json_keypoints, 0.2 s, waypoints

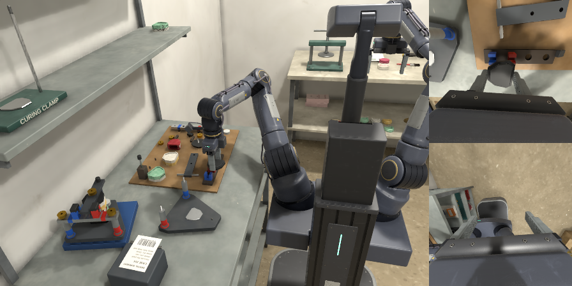R 418 -153 311, 0 0 -100, 0 -100 0, 110. L 7 441 86, 1 0 -100, 100 -5 1, 56. Base. Camera -953 124 799, 81 26 -53, 27 -96 -7
{"right": {"points": [418.6, -153.0, 430.9, 418.4, -87.9, 311.0, 418.4, -217.9, 310.9]}, "left": {"points": [6.7, 441.2, 206.2, 45.4, 438.8, 86.4, -30.5, 442.8, 85.9]}, "base": [0.0, 0.0, 0.000]}

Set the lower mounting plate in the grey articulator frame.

{"right": {"points": [418.0, -152.3, 431.2, 417.9, -87.3, 311.2, 417.9, -217.3, 311.1]}, "left": {"points": [-32.1, 435.6, 205.9, 2.0, 444.1, 85.8, -66.7, 425.7, 86.1]}, "base": [0.1, 0.1, -0.001]}
